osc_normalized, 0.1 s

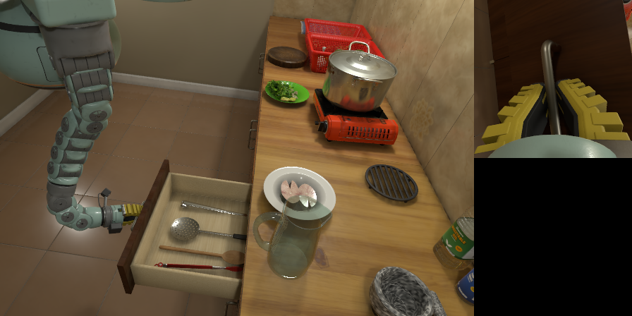R 280 48 68, 19 92 -35, 28 29 92, 6. Camera 972 -169 932, -56 52 -65, 62 78 9

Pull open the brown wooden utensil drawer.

[0.000, 0.000, 0.000, 0.000, 0.000, 0.000, 0.31]
